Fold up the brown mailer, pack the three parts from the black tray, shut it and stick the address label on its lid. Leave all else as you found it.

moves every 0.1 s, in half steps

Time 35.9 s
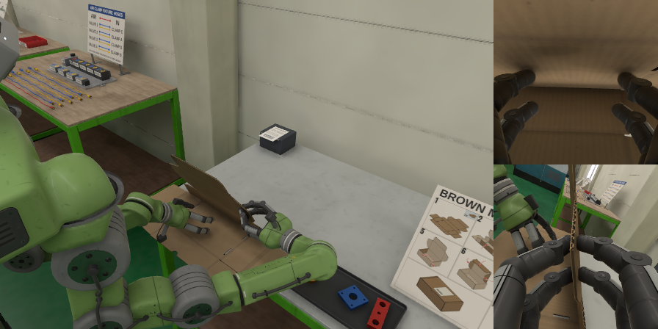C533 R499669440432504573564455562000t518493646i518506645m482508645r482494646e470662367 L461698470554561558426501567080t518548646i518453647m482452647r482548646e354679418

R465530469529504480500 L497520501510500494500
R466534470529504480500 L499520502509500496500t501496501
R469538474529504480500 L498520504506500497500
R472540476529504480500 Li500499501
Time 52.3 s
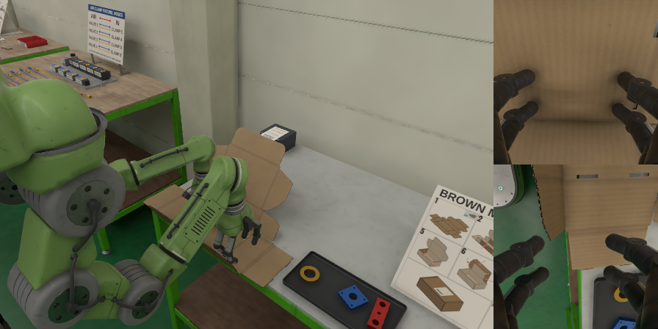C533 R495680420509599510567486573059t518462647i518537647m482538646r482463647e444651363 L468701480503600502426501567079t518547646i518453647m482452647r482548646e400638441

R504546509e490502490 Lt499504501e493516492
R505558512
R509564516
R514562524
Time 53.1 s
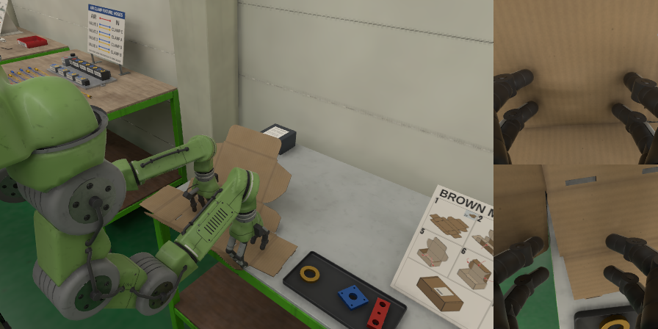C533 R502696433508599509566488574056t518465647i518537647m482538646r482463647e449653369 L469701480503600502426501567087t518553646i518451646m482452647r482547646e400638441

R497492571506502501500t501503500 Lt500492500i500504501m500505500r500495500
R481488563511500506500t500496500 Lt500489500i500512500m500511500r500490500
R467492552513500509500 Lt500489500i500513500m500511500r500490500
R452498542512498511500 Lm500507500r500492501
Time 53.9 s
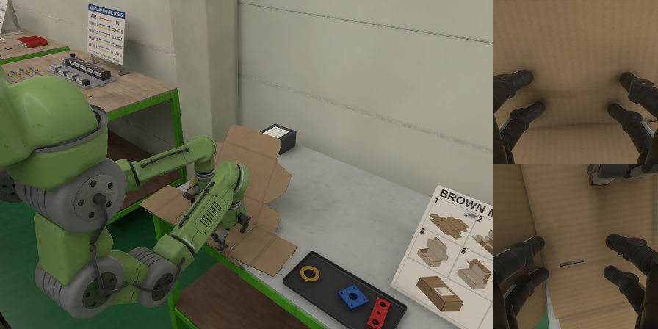C533 R486695448494597524567486573058t519463646i518537647m482538646r482463647e448652372 L469701480503600503426501568082t518549646i518451645m482459646r482543646e400638441

R473512492507498508500 Lt500496501i500504502r500502501
Lm500496501
R507496504r500498500 Lt500497501i500503502m500496501r500503501
R521484512r500497500
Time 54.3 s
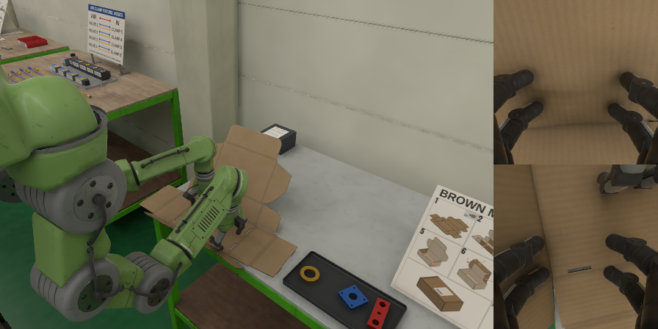C533 R484695448491596526567486573058t519463646i518537647m482538646r482463647e447653370 L469701480503600503427501568082t518550646i518451645m482457647r482543646e400638441

R533464516r500498500e524492527 Lm500497500
R541444513r500499500
R545430502502500501500 Lm500496500
R546428487503500504500
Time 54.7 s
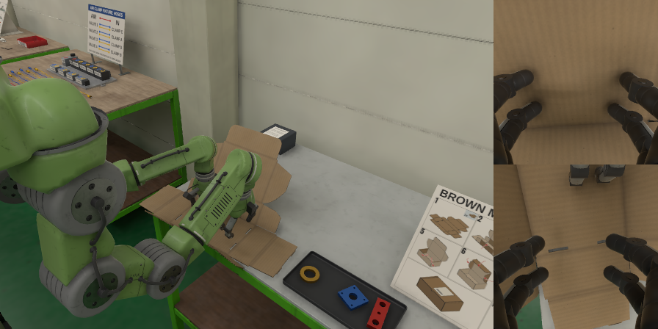C533 R493682448491596527567486573058t519463646i518537647m482538646r482462647e452649375 L469701480503600502427501568082t518550646i518451645m482456647r482543646e400638441

R557450472503498511500
R573484463508498518500 Li500502501r500503500
R586512465511498522500
R590522474511496522500
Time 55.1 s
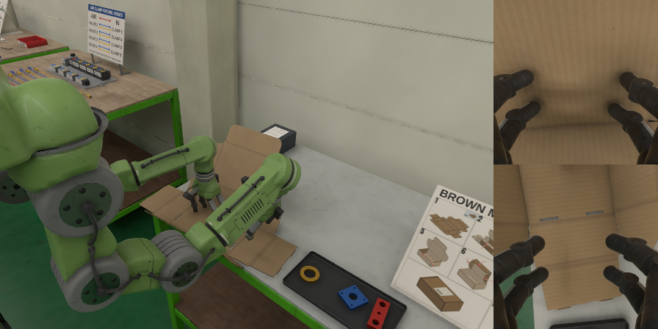C533 R506679442479592532568490573058t519463646i518537647m482538646r482462647e462644375 L469701480503600503427500568082t518550646i518451645m482455647r482543646e400638441

R583526502507498516500
R572528540
R556528556
R540522552
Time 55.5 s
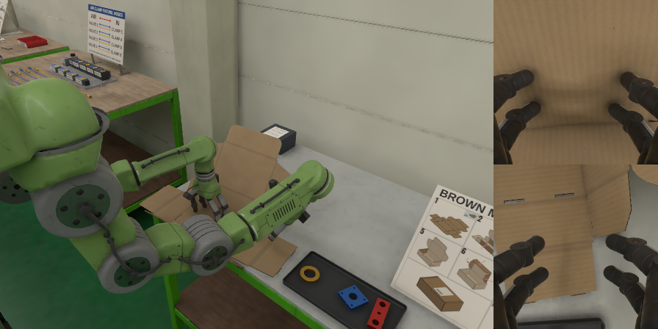C533 R523685448471589535567493574058t519463646i518537647m482538646r482462647e477639382 L469701480503600502427500568082t518550646i518452645m482455646r482544646e400638441

R525514534
R509506516
hold
hold
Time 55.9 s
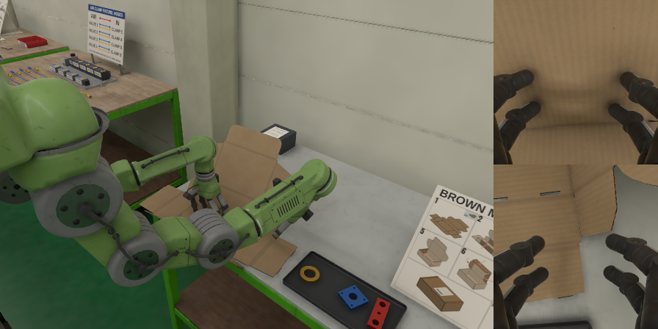C533 R525686451473589535568492573058t519463646i518537647m482538646r482462647e480637385 L469701480503600502427500568082t518550646i518452645m482455646r482544646e400638441

hold
hold
hold
R497500501
hold
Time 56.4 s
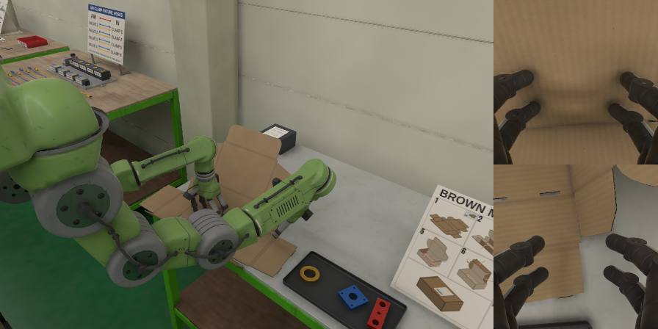C533 R525686451473590535568492573058t519463646i518537647m482538646r482462647e480637385 L469701480503600502427500568082t518550646i518452645m482455646r482544646e400638441

hold
R496500500
R481496485499500497500 L489524494
R463488468497500494500e460528473 L488516493500502500500
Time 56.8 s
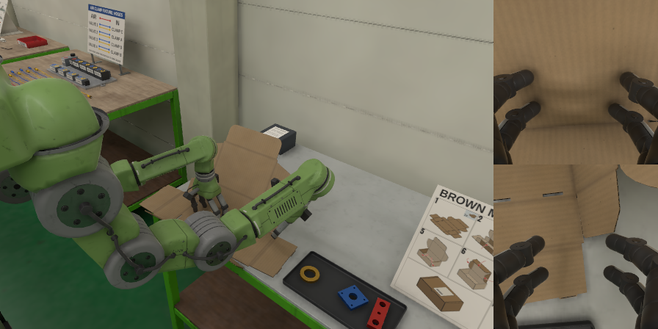C533 R523686449474590535568491573058t519463646i518537647m482538646r482462647e477639383 L469701480503600502427500568082t518550646i518452645m482455646r482544646e400638441

R441480449493500492500e443534462 L488514489502506501500
R424474435492500489500 L486514483502508501500
R411476437494500490500 L485514482500510500500t500498500
R401484448493500492500 L486514481502512501500
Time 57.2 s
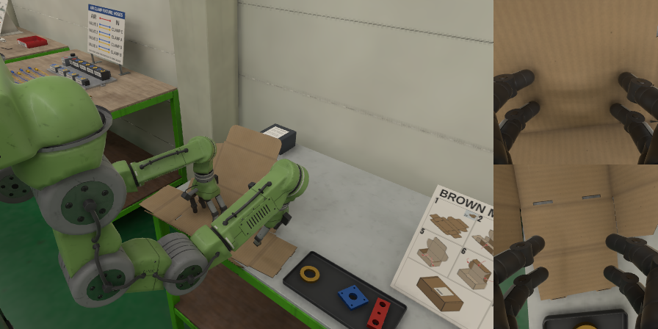C533 R509681437482593532567488573058t519463646i518537647m482538646r482462647e461646373 L468701478503600502430500572080t518548646i518452646m482454647r482546646e398639440

R397494464492500493500 L487514482502510501500
R394500473494500494500 L490516485500510500500
R391502479495500493500 L491524488502508501500
R392502480495500493500 L491534491502504501500
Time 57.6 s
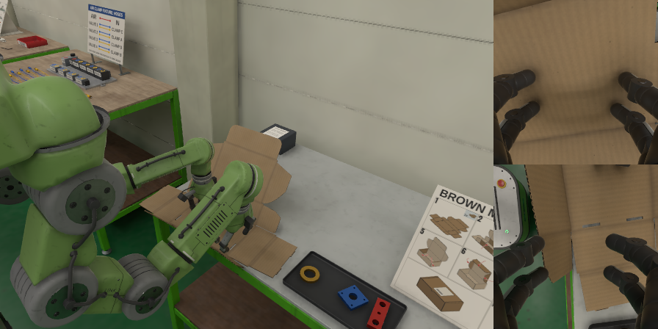C533 R486680431489595528567486573058t519463646i518537647m482538646r482462647e443649362 L467701476503600502435500576080t518549646i518453645m482454647r482546646e397640438

R411504483496500495500
R436504488
R466502495
R489502499
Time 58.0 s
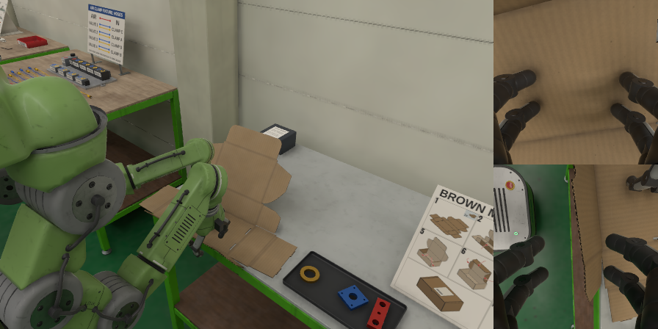C533 R472680428491596527567486573058t519463646i518537647m482538646r482462647e436649354 L467701476503600502435500576080t518549646i518454645m482454646r482546646e397639439

hold
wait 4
R502500501
hold
hold
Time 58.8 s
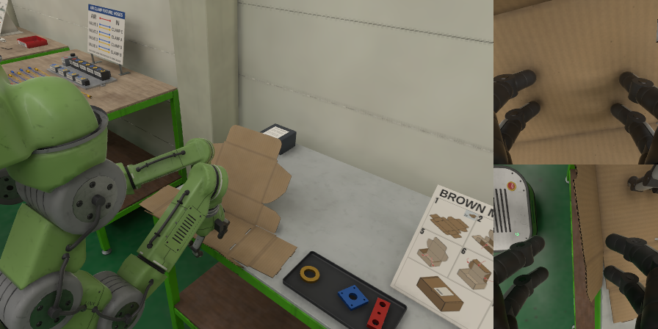C533 R472680427491596526567486573058t519463646i518537647m482538646r482462647e436649354 L467701476503600502435500576080t519549646i518454645m482454646r482546646e397639439

hold
R516510504490496492500 L491514495
R530524507478492486500 L493496496
R541538513471488482500e530508549 L485486494502494501500
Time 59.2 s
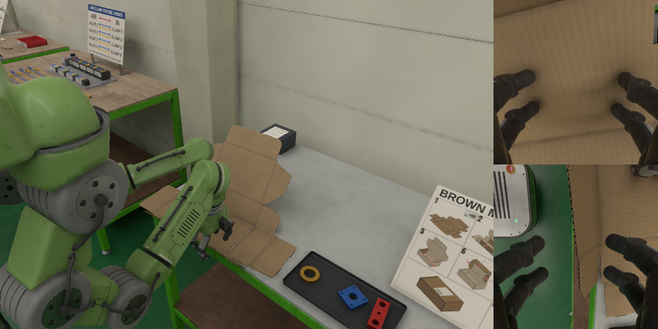C533 R477684428496599516563490577058t519463646i518537647m482538646r482462647e438649357 L466701476502600502435500576078t518547646i518453646m482454647r482546646e397639438

R544546515469488481500e528512552 L473480487503484499500i500499501m500499500r500502501
R534554517480492487500e522520539 L456488480501474498500e481502489
R521560516e509516516 L449498477500470500500e455500478
R508558507e502524501 L452508471500476500500e475498487
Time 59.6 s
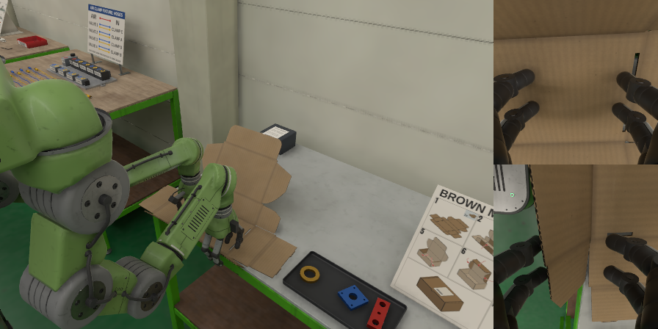C533 R484697432502600503558496581058t519463646i518537647m482538646r482462647e443652366 L457699472502600503422500562079t518547646i518452647m482453647r482548647e389640434

R497546496e497516496 L463510473500486500500e464506478
R490528490503502499500 L475510479
R486508488503504499500 L485504485500500500500
R484500487501504498500 L490500490500504500500
